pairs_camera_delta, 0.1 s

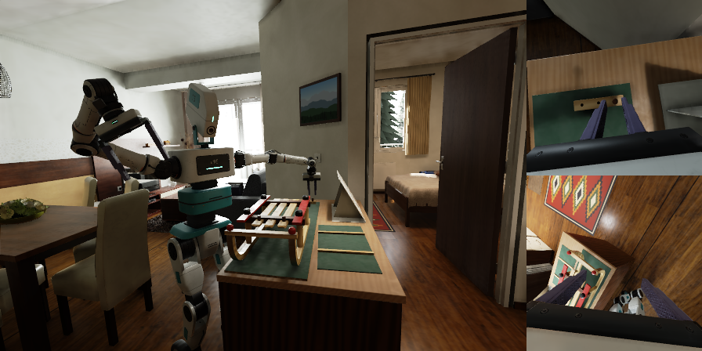R -370 -29 758, 46 87 17, -88 47 -2, 128. L 379 136 1862, 11 91 39, 97 -1 -25, 34. Base. Camera 504, -5 -99 -14

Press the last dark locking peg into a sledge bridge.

R: position x=+0 y=+0 z=+0 | L: position x=+0 y=+0 z=+0
